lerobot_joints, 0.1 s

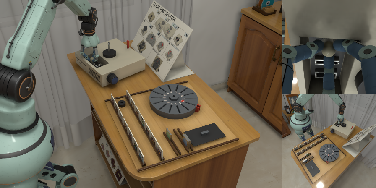R joints -45 35 93 -8 43 63, 363 391 68, 1 4 -100, 97 -23 0, 17, tips 0 -18 146, 15 8 147, -14 7 146. Torso joints 239. Base. Camera 9 -994 918, 33 72 -61, 91 -42 0
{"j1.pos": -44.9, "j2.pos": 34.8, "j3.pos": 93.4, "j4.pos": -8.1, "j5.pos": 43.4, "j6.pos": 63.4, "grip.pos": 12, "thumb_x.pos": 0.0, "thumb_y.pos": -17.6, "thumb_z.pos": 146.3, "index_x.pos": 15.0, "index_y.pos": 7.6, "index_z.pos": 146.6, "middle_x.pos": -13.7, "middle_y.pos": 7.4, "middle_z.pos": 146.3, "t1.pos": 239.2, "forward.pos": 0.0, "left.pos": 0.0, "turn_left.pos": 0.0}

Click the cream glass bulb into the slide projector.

{"j1.pos": -45.0, "j2.pos": 34.5, "j3.pos": 93.4, "j4.pos": -8.1, "j5.pos": 43.8, "j6.pos": 63.4, "grip.pos": 14, "thumb_x.pos": 0.0, "thumb_y.pos": -19.6, "thumb_z.pos": 146.3, "index_x.pos": 17.0, "index_y.pos": 8.6, "index_z.pos": 146.6, "middle_x.pos": -15.7, "middle_y.pos": 8.3, "middle_z.pos": 146.3, "t1.pos": 239.3, "forward.pos": 0.0, "left.pos": 0.0, "turn_left.pos": 0.0}
